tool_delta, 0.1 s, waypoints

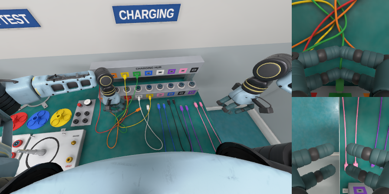R 380 412 186, 2 98 -20, -99 0 -10, 14, tips 19 -15 109, 19 15 109, -19 15 109, -19 -15 109. L -171 515 234, 3 97 -26, -99 0 -10, 0, tips 19 4 109, 19 -6 110, -19 -5 109, -19 6 108. Base. Head -6 57. Camera 1331, 0 84 54, 100 0 0

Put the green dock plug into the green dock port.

R500500500499500500501t500500500i500500500m500500500r500500500 L500499500500500502500t500486486i500521478m500519480r500482481 B500500500
